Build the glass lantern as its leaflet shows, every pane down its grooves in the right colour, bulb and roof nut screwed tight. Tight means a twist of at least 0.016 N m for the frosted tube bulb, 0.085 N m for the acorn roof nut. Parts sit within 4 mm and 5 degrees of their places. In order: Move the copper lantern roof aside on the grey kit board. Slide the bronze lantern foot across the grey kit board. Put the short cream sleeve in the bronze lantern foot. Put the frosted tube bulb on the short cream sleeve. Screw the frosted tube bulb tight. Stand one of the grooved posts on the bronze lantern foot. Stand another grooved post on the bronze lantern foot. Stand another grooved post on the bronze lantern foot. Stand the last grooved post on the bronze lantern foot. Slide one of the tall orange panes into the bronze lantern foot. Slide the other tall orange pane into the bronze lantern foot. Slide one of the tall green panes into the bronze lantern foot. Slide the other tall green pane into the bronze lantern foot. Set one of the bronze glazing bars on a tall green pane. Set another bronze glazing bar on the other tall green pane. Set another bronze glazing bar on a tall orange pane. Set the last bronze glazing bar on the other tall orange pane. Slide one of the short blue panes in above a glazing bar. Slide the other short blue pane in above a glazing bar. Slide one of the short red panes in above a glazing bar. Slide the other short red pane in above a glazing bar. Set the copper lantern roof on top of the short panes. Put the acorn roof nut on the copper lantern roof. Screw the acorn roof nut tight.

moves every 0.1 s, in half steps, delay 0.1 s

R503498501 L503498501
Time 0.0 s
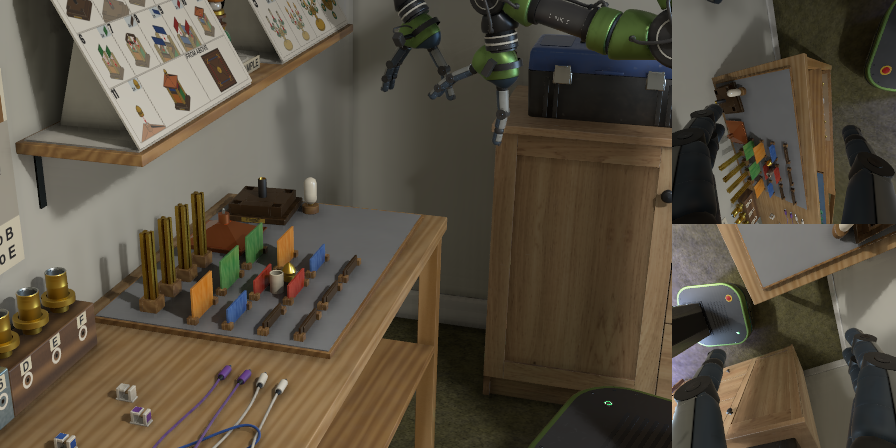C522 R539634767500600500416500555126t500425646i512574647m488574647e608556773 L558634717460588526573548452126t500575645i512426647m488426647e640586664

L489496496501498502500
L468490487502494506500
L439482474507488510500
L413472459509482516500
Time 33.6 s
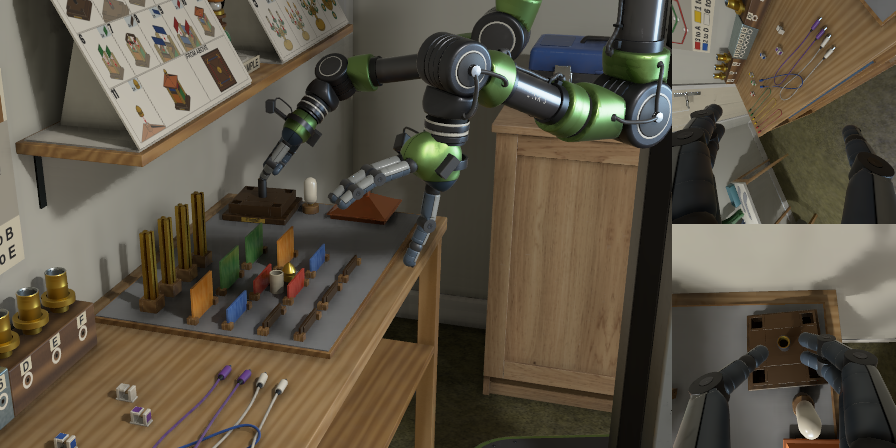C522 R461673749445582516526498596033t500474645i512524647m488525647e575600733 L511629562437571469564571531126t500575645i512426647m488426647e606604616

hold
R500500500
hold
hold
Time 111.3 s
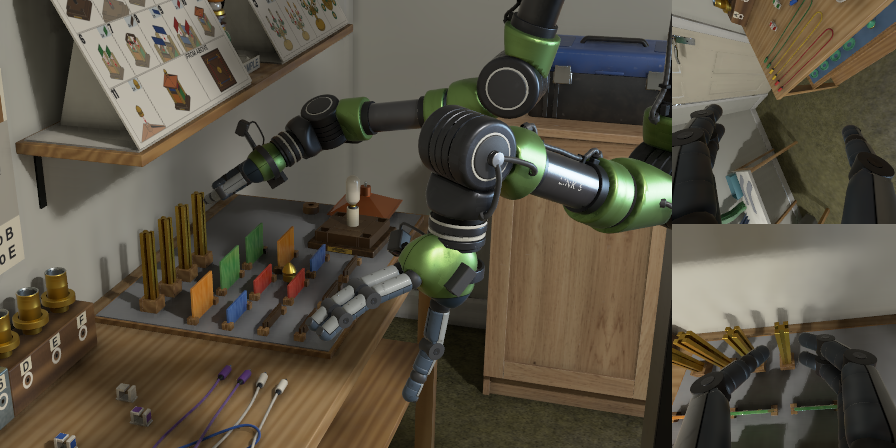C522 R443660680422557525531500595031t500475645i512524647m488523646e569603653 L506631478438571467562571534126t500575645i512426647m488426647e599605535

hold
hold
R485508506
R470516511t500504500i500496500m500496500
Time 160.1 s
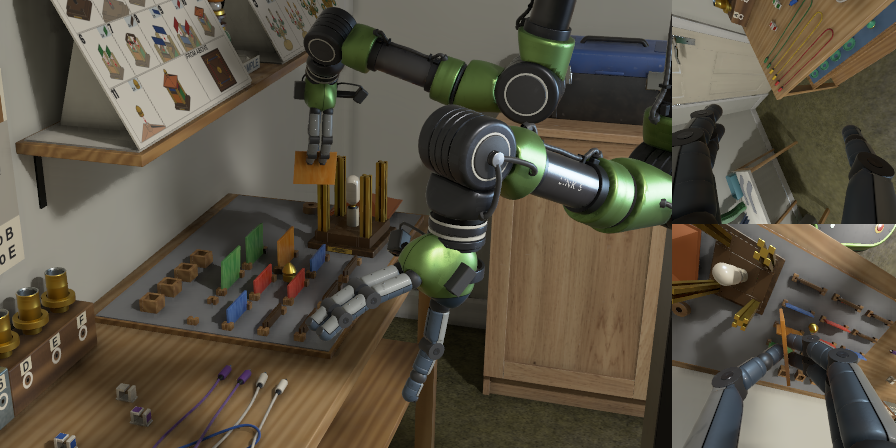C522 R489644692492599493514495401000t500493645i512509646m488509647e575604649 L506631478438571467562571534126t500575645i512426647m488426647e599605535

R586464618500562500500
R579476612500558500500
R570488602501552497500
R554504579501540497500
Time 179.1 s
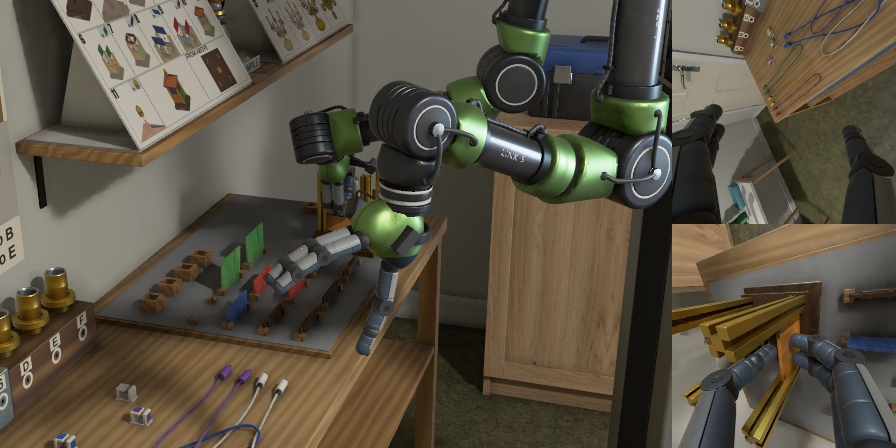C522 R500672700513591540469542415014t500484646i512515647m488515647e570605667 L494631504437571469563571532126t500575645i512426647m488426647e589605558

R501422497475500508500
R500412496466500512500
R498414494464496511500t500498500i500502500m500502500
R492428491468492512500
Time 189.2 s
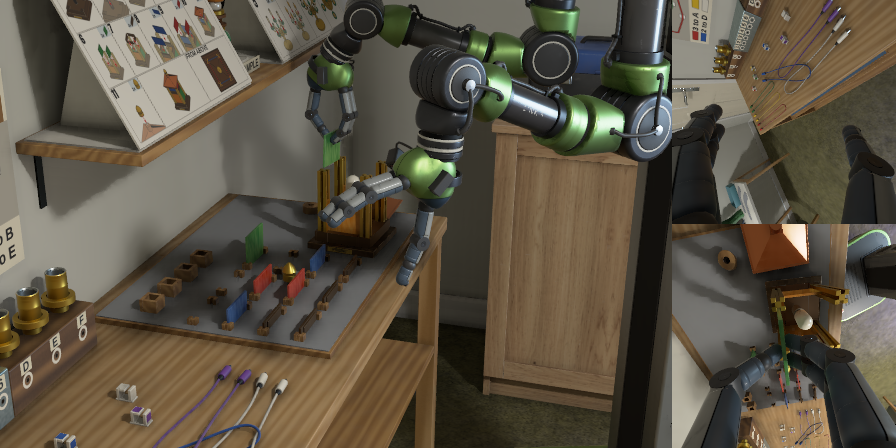C522 R494644715503599489593493463000t500491645i512508647m488508647e594605715 L508631551437571469564571531126t500575645i512426647m488426647e603605605

R500510496509500496500
R498510490515500494500
R498506490513500494500
hold
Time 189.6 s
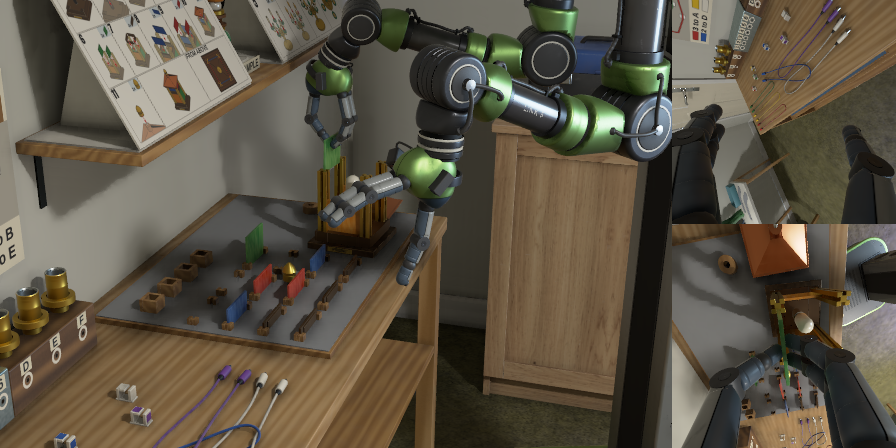C522 R494646715505600495592493463000t500491645i512508647m488508647e593605714 L508631551437571469564571531126t500575645i512426647m488426647e603605605

R499500498504500500500
hold
hold
R503498501
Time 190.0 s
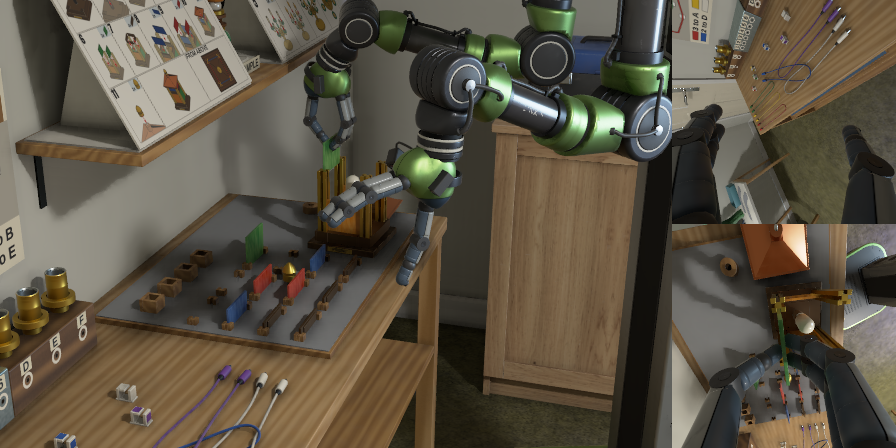C522 R494646714506600498592494462000t500491645i512508647m488508647e592605714 L508631551437571469564571531126t500575645i512426647m488426647e603605605

R503502501499500498500
R501506502498500496500
R501516502496500491500
R501528502494500485500
R498542501491500480500
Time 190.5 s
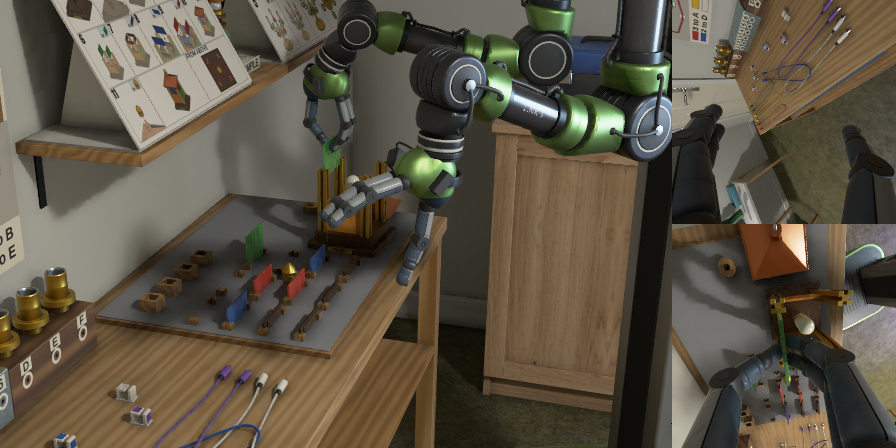C522 R494647714508600497592491462000t500491645i512508647m488508647e591605714 L508631551437571469564571531126t500575645i512426647m488426647e603605605

R498552501490500476500
R496562502488500472500
R497568503487500471500
R497570503487500469500
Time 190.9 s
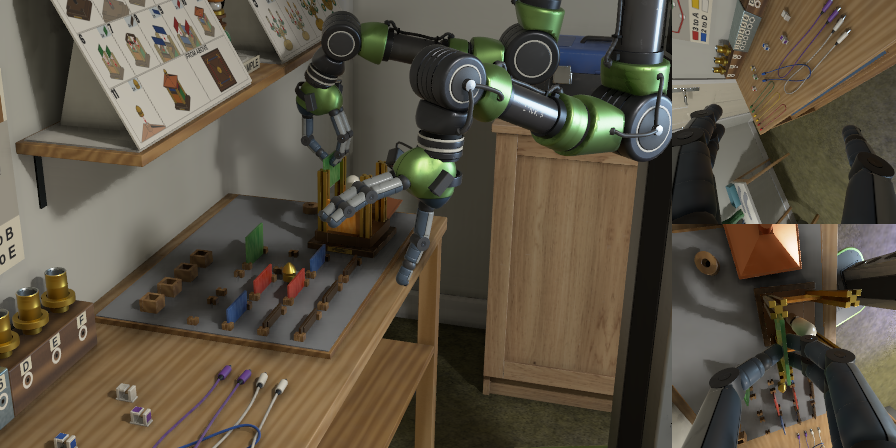C522 R493656714521597491590477463000t500491645i512508647m488508647e584605714 L508631551437571469564571531126t500575645i512426647m488426647e603605605

R499568503487500469500
R499562503490500472500
R501554502493500479500
R502542499495500489500
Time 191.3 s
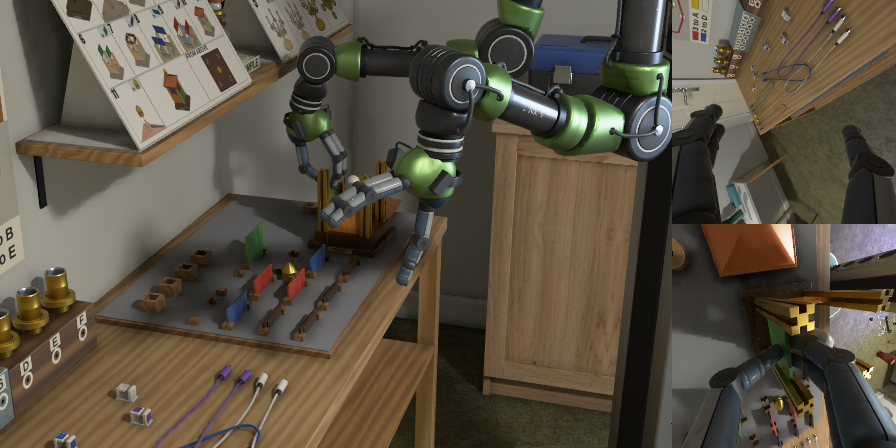C522 R493668714539591484584458466000t500492645i512508647m488509647e573602715 L508631551437571469564571531126t500575645i512426647m488426647e603605605

R502530499t500506498i500492496m500491496
R503520501t500503499i500496498m500495498
Rt500501500i500499500m500499500
Rt500498500i500501500m500502500
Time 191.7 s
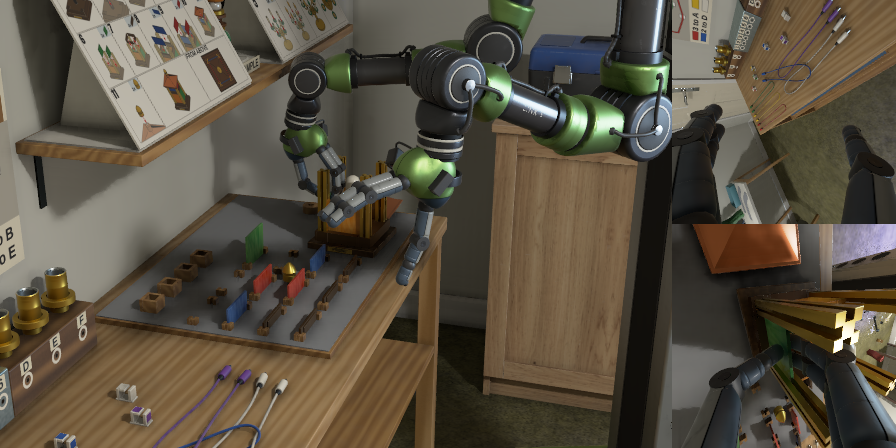C522 R493674714543588482582453467000t500492645i512509647m488509647e569601716 L508631551437571469564571531126t500575645i512426647m488426647e603605605

R502502499t500497500i500502500m500503500
Rt500495500i500503499m500503499
Rt500494500i500506499m500505499
Rt500494500i500505499m500504499
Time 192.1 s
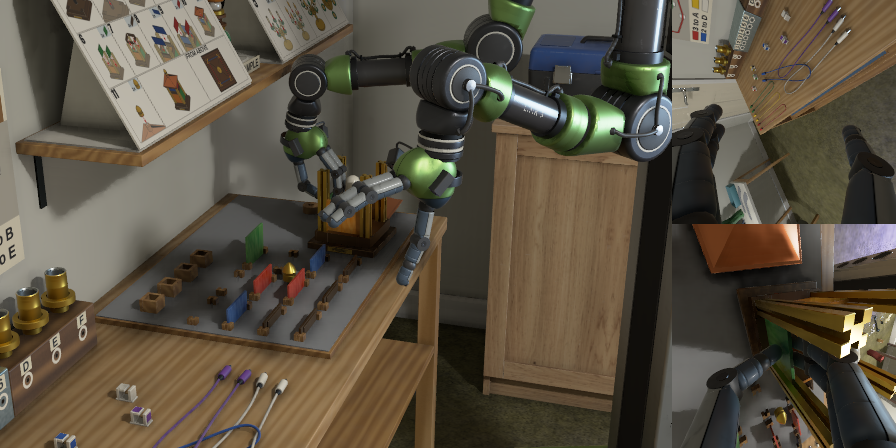C522 R493675714543588482582453467005t500489645i512511647m488512647e569601716 L508631551437571469564571531126t500575645i512426647m488426647e603605605

Rt500497501i500503500m500502500
R503496501
R503480501
R503462501
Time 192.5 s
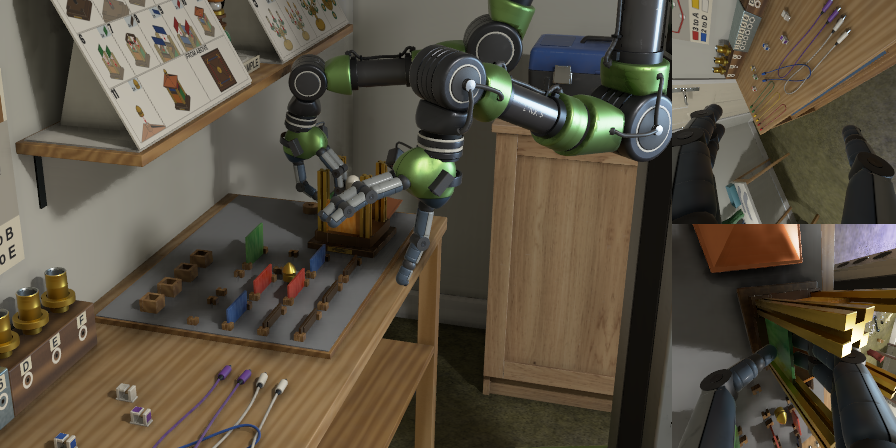C522 R493674714543588482582453467014t500484645i512515647m488515647e569601716 L508631551437571469564571531126t500575645i512426647m488426647e603605605

R501446502503500507500
R500434500507500517500
R500422500512500528500
R500412500514500538500t500498500i500502500m500502500
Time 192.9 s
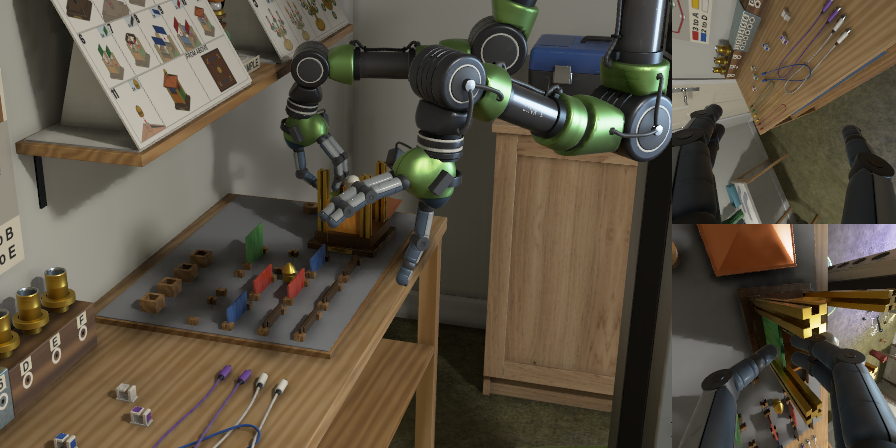C522 R493667715540590484584457466014t500484646i512515647m488515647e572602715 L508631551437571469564571531126t500575645i512426647m488426647e603605605

R497418499514500538500
R493430494514500533500
R480450478515500530500
R465470459515498529500
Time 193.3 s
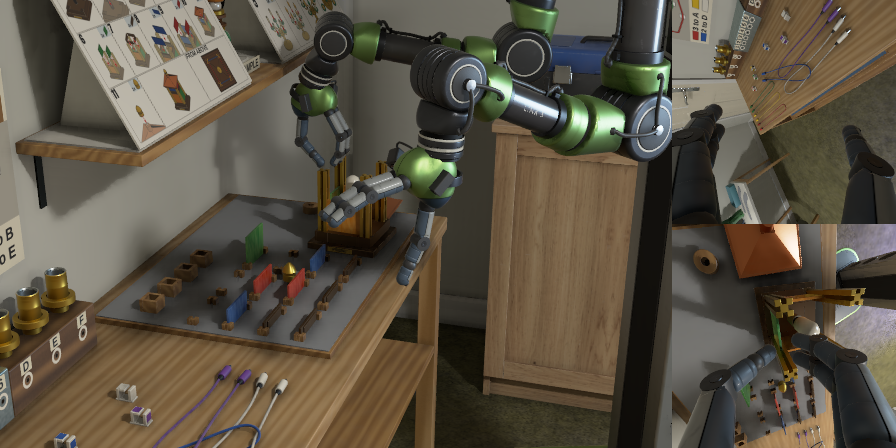C522 R492654714520598492590478463017t500482646i512517647m488517647e582604714 L508631551437571469564571531126t500575645i512426647m488426647e603605605

R450488439515498529500
R438506427514496527500
R432528423510496522500
R428548424508496518500
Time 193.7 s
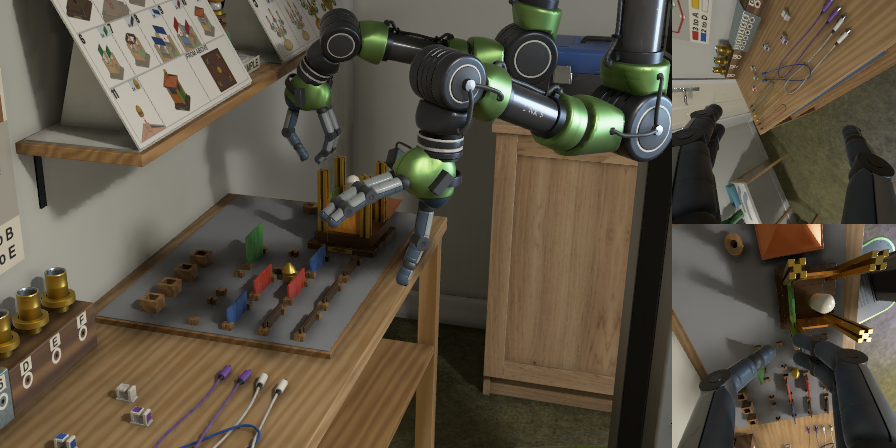C522 R483651706504600501593497463018t500482646i512517647m488517647e583604712 L508631551437571469564571531126t500575645i512426647m488426647e603605605

R424568430503494512500
R419580435499492507500
R420584445496492502500
R426580454494494496500
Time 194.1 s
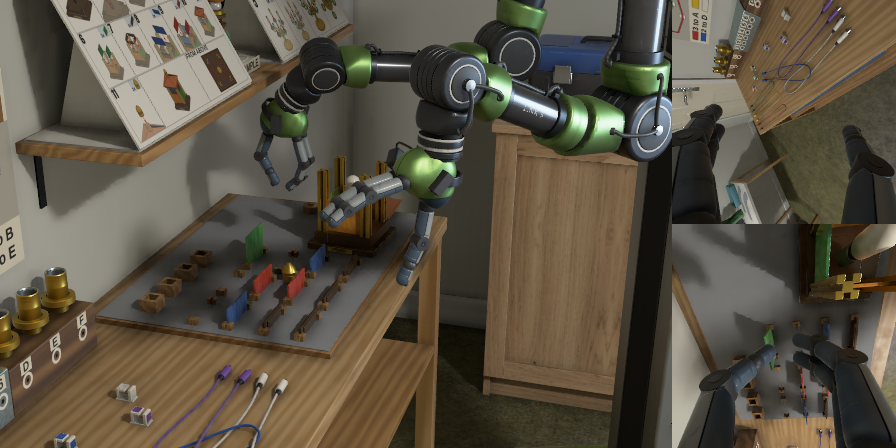C522 R470661694496600504594505466018t500482646i512517647m488517647e572602708 L508631551437571469564571531126t500575645i512426647m488426647e603605605

R443566468493496494500
R462550482495496493500
R482530493
R493512499
